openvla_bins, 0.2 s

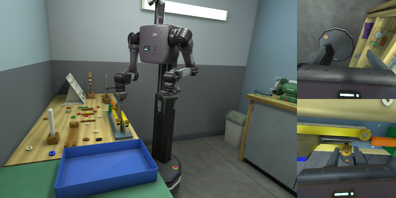R -198 62 1169, -5 97 25, -47 -25 85, 38. L 124 63 1113, -5 96 26, -88 8 -47, 110. Base. Camera 1252, 5 -97 -26

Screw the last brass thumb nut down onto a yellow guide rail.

128 128 128 131 80 115 0 128 128 128 128 128 128 255 128 128 128
